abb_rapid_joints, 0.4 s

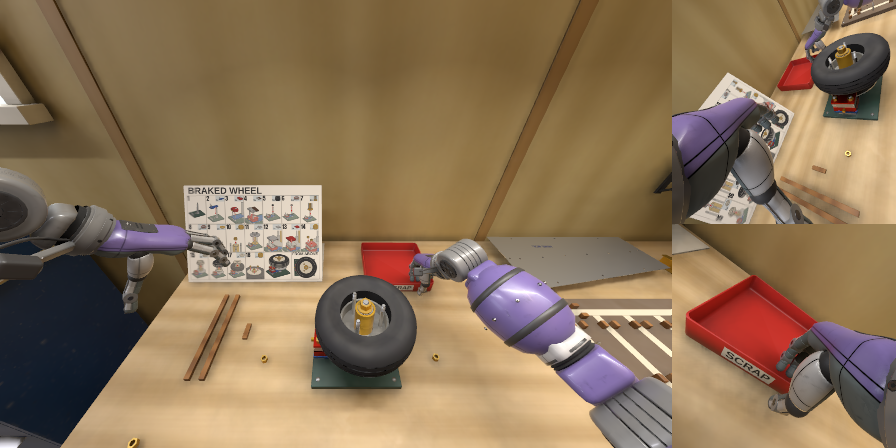R joints 58 37 -38 87 31 -64 30, 595 -238 863, 0 0 -100, 100 0 0, 33, tips 15 23 125, 24 71 125, 6 71 125, -10 40 66. L joints 56 77 -23 121 92 -70 -8, 423 265 1067, 0 0 -100, -71 71 0, 96, tips 15 26 115, 22 -118 116, 4 -119 117, -12 -120 113. Torso joints 467. Base. Head 0 34. Camera 158 0 1373, 83 0 -56, 0 -100 0
T_ROB_R: MoveAbsJ [57.9,37.3,-38.0,86.8,31.5,-64.5,30.1], vmax, fine, tool0;
T_ROB_R: g_MoveTo 33.3;
T_ROB_R: Set_thumb [15.1,23.0,124.6];
T_ROB_R: Set_index [23.6,71.2,125.1];
T_ROB_R: Set_middle [6.0,71.3,125.4];
T_ROB_R: Set_ring [-9.9,40.5,65.7];
T_ROB_L: MoveAbsJ [56.2,76.8,-22.6,121.2,92.3,-69.7,-8.0], vmax, fine, tool0;
T_ROB_L: g_MoveTo 96.0;
T_ROB_L: Set_thumb [15.0,25.5,115.1];
T_ROB_L: Set_index [21.6,-118.4,115.9];
T_ROB_L: Set_middle [3.7,-119.3,117.0];
T_ROB_L: Set_ring [-12.3,-119.9,113.5];
Set_torso [467.0];
Set_base [0.0,0.0,0.0];
Set_head [-0.1,34.3];

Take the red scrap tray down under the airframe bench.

T_ROB_R: MoveAbsJ [61.6,41.2,-37.2,86.3,45.0,-63.4,14.0], vmax, fine, tool0;
T_ROB_R: g_MoveTo 40.2;
T_ROB_R: Set_thumb [15.2,19.7,124.6];
T_ROB_R: Set_index [23.6,74.8,125.1];
T_ROB_R: Set_middle [5.9,74.8,125.4];
T_ROB_R: Set_ring [-9.9,40.5,65.8];
T_ROB_L: MoveAbsJ [56.2,76.7,-22.6,121.2,92.2,-69.7,-8.0], vmax, fine, tool0;
T_ROB_L: Set_thumb [14.3,26.6,114.6];
T_ROB_L: Set_index [21.5,-118.3,115.5];
T_ROB_L: Set_ring [-12.2,-119.9,113.5];
Set_base [0.2,0.0,0.0];
